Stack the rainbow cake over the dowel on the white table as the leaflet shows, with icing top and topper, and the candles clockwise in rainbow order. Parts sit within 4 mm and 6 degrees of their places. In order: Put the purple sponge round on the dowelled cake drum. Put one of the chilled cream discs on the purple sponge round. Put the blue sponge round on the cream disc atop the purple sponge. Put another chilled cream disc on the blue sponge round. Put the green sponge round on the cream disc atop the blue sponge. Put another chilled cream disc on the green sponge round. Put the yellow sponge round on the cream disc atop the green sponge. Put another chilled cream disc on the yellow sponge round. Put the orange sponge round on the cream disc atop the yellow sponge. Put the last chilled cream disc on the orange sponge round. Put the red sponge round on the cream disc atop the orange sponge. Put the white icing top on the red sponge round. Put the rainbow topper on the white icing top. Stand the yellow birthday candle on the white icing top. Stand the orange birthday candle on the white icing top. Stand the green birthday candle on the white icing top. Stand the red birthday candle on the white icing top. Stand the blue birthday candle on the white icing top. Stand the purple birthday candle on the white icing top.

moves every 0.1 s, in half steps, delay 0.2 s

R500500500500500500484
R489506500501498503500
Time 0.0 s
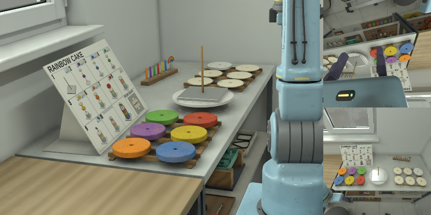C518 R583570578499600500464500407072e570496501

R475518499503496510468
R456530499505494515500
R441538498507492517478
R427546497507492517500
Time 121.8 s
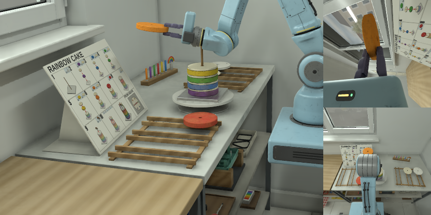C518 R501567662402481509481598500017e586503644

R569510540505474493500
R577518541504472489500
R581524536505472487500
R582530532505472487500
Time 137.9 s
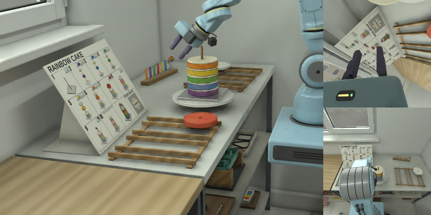C518 R510592650443579523555557440037e599497629

R492544429504538476500
R496544430508538479500
R499546427511540483500
R504546431512538483500
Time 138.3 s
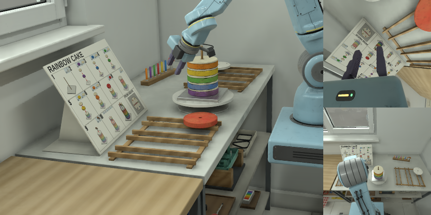C518 R507603632470586540543550425037e583502624

R509548429516538486500
R513548430518538492500
R518546434519536494500
R519548437521536495500
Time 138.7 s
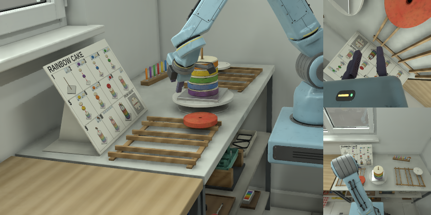C518 R509612619489583555527555421037e567510613

R521546442523534500500
R524546445525532503500
R524542451524530504500
R521540459524528504500
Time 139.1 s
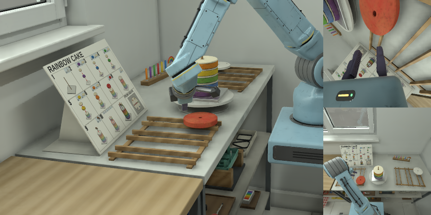C518 R515623604507571571505570429037e556522597

R522536470522526504500
R519532482521522506500
R514524497518518504500
R511516506514514503500
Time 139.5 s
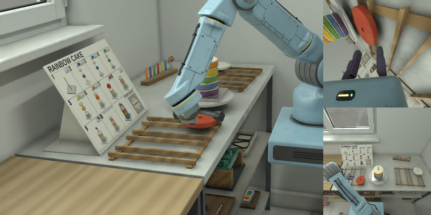C518 R518630598517559579491580441037e550534585

R505508508508508503500
R501502503
hold
hold
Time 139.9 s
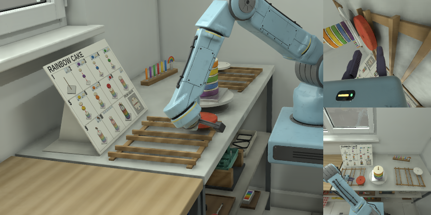C518 R520632599521555581486584447037e549537583

R504510512
R510520525
R510526536
R510526538
R510522538
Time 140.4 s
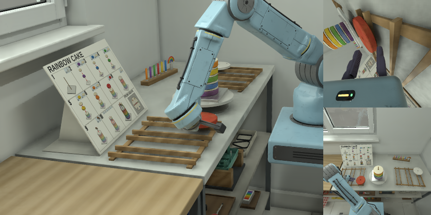C518 R521635604521555581486584447037e547538584

R509514529
R504508518
R502502511503500499500
R502492505511500498500
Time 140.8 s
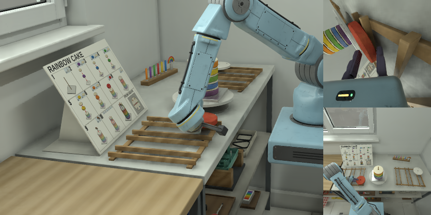C518 R523639610521555581486584447037e546539587

R501486503523500496500
R499482502527500495500
R501482504527500495500
R501482504527500495500
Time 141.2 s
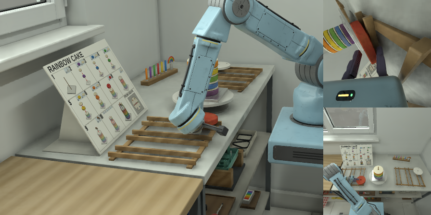C518 R523637611523544587488590457037e546542581

R501484503527500495500
R502490501518500498500
hold
hold
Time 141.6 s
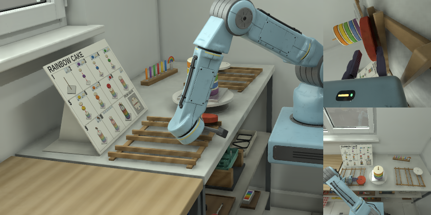C518 R523633612524525594491597476037e546547575

R500500500500500500486
hold
R499500502
hold
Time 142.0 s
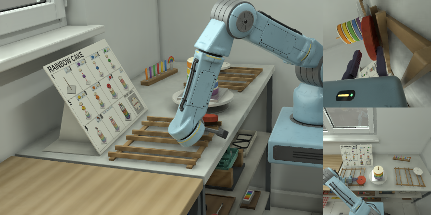C518 R524633612524525594491597477032e546547575

hold
hold
R500500500500500500496
hold
R500500500500500500497
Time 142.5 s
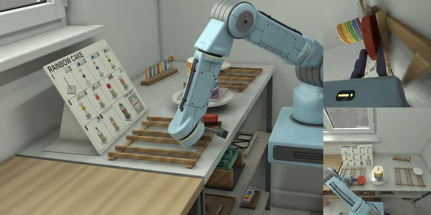C518 R523633612524525594491597477020e546547575

R500498500
R500496500
R500494500
R499488497501500498500
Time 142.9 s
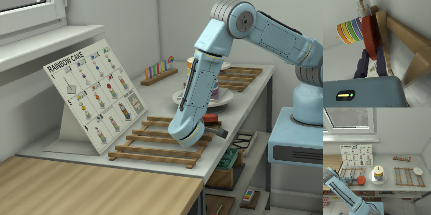C518 R523632612524525594491597477018e546547575

R499480496503500497500
R499468496510500497500
R499454496517500495500
R501442504519500494500
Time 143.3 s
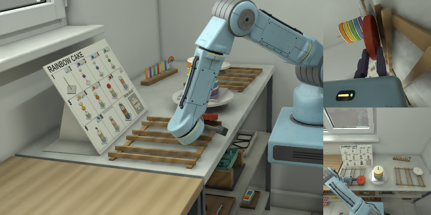C518 R523629612524523594493597478018e548545574

R501432520517498493500
R504422536517496495500
R507418545516496497500
R509416557514496497500
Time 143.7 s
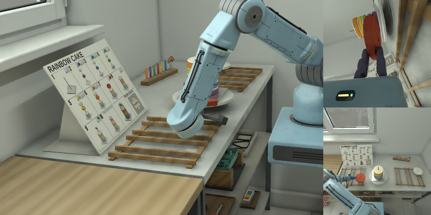C518 R524616614524510597497599490018e554539573

R511418564511494498500
R513418571509492499500
R512424572509492499500
R513430577507492498500
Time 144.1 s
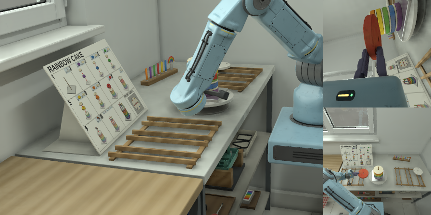C518 R526597627520501598499600499018e562527579

R513438581504492499500
R514448584500492500500
R512460583498492499500
R509476574498490499500
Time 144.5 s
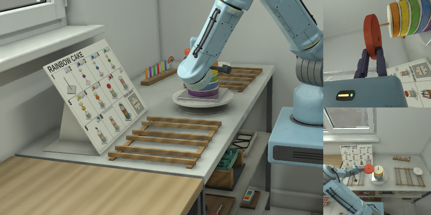C518 R529581647514498599500600502018e569516590

R508490567496490501500
R506500549494492500500
R502506530494494500500
R499506515496494501500
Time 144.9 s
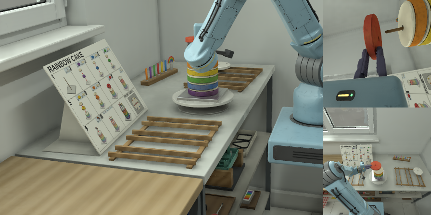C518 R531578660508501600500600499018e573510599

R501504504
hold
hold
hold
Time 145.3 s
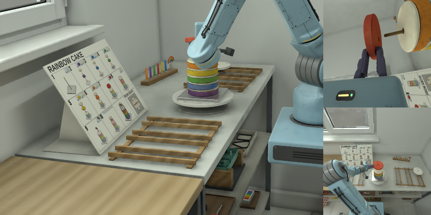C518 R531579663504503600500600497018e573510601

R501502503511500500500
R502506505520500499500
R501512503515500499500
R502520501504500499500
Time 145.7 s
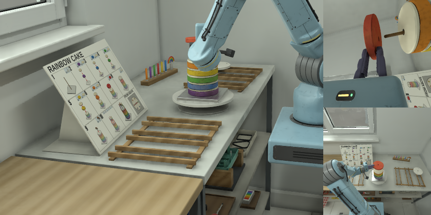C518 R532580664505496600500600504018e570512598

R502530501496500499500
R500538500492500499500
R500540500491500501500
R500536500491500501500
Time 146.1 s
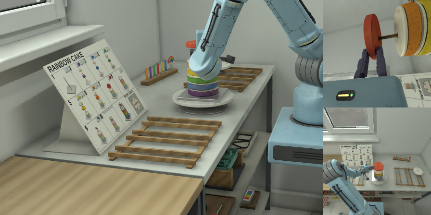C518 R532586664504497600501600503018e565516597

R500528500494500500500
R500516500496502501510
R500508500
hold
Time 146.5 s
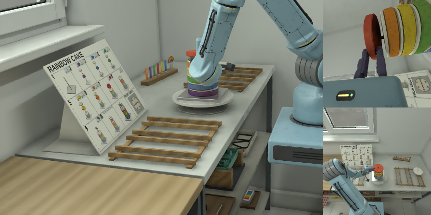C518 R532592664505502600500600498020e561518598

hold
hold
hold
R501500492481498499500
R501500481463498502500
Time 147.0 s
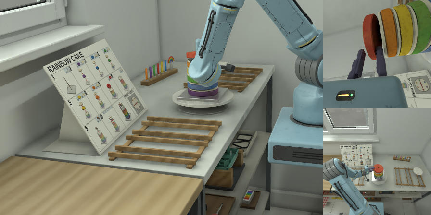C518 R532593664505502600500600498028e561518598

R503498475467500503500
R498498470477500500500
R497490461478500501500
R497480456476500502505
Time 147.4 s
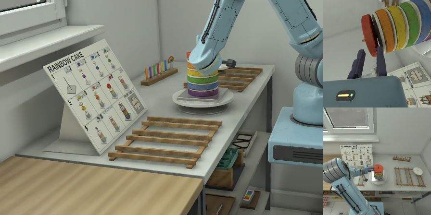C518 R532592658504527596499596473028e571510604

R484480473471496498500
R469482497463492495500
R453486525462488495500
R442486547463484495500
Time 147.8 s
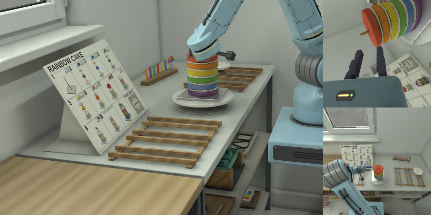C518 R528589653502546589501589454033e581504610

R434488572467482497500
R430490592474480501500
R440496608480480501500
R453500617485482501500
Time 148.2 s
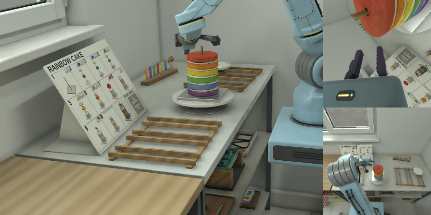C518 R513586671491567573511574433033e582502619

R466504624489482502500
R478506624492482504500
R490506626495480507500
R501508626500478511500
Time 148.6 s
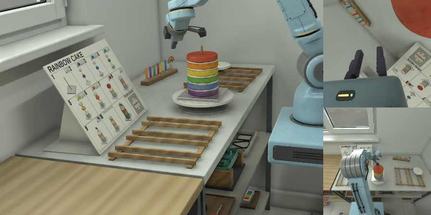C518 R506587694482573566519569430033e577505631

R514510624504476512500
R526510622504474512500
R541508617505472510500
R553506613507472509500
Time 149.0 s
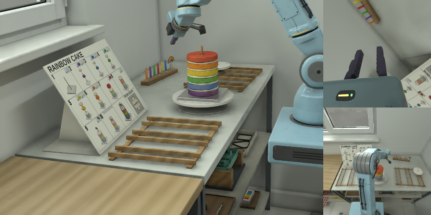C518 R510588724462569562527572436033e577507643

R561504603507472505500e509512552
R567502597504474499500e520512563
R580502597502478494500
R584500590502480490500
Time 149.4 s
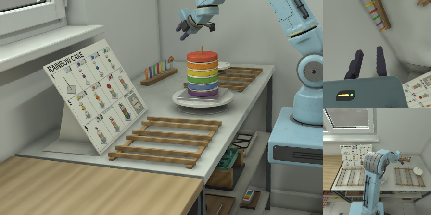C518 R523589746449565556538575446033e579509656

R590498586500482487500
R594498581499486485500
R598498576498488487500
R601498573498488489500
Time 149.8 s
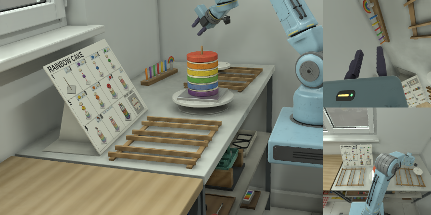C518 R541588763449570550550571451033e584512668

R604500570500488494500
R604502565504486501500
R597506561505482510500
R586508557507480517500
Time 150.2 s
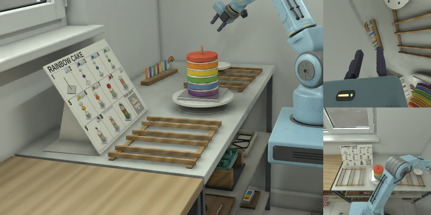C518 R567588780446572545558570459033e592517681

R570510549510480521500
R554510539511480523500
R531512531507484522500
R513512522505490517500
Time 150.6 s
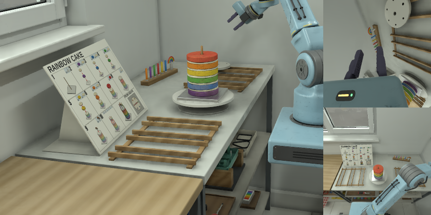C518 R581591789430559539552580472033e606524695

R502508511503494510500
hold
R500500500
hold
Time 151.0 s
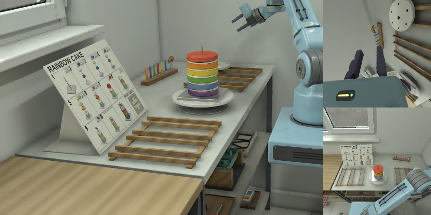C518 R582592792425554537548584475033e611529700

hold
R500508500e498506499
R500520500e498518499
R500536500e500532500
R500546500e500540500
R500550500e499544502
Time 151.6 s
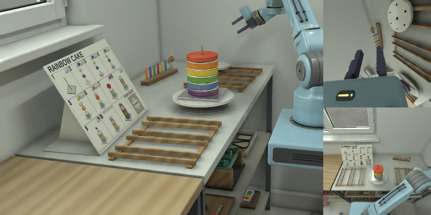C518 R582598792425554538549584475033e611533700

R500542500e500540500
R500538500e501538498
R500536500e501538498
R500538500e501538498
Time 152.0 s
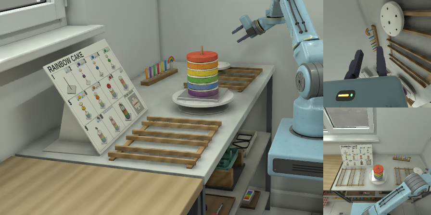C518 R582607792425554537549584475033e611542700

R500540500e500540500
R500538500e498538499
R500538500e498538499
R500532500e501534496
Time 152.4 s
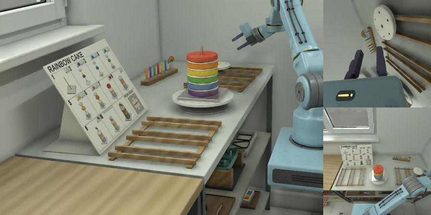C518 R582615792425554538548584475033e611551700

R500518500e502528494
R500504500
hold
hold
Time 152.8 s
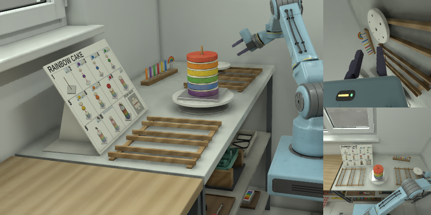C518 R582619792425554538548584475033e611556699

hold
hold
R503520499
R507538498
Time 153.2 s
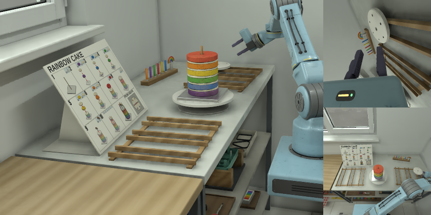C518 R582620792425554538548584475033e611556699

R506548500
R503544499
R495538502
R492526505
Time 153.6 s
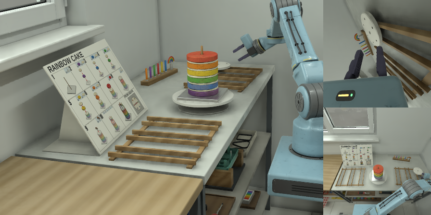C518 R583629791425554537549584475033e611559702

R492514504
hold
hold
R500500500
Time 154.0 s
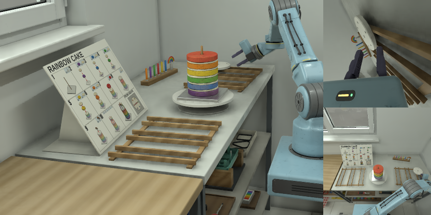C518 R581632792425554537549584475033e611561704

R497502501
R487510506
R474520512
R465526515
R463526519
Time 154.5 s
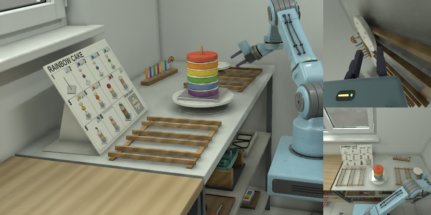C518 R578634793425555537549584475033e609563705

R466522517
R472516513
R482508508
R490502505504500501500
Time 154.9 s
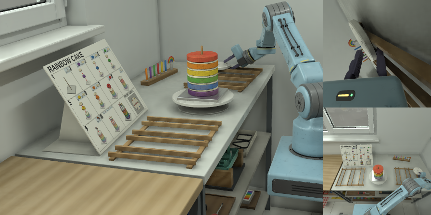C518 R571639797425555537549584475033e605568708

R495490502509500512500
R497482501511500521500
R499478502514500526500
R497478501515500529500
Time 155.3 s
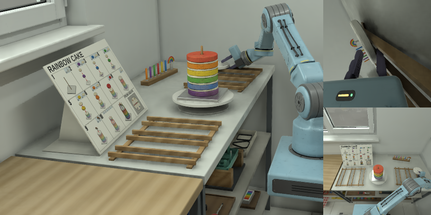C518 R570638798421547540542589480033e607569709

R496478501515500529500
R497478501514500526500
R499488502509500516500
R500496500
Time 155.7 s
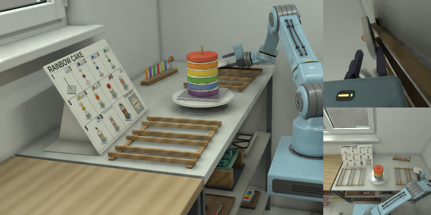C518 R569633798414525544523597490033e614570711

hold
R500500500500498500486
hold
hold
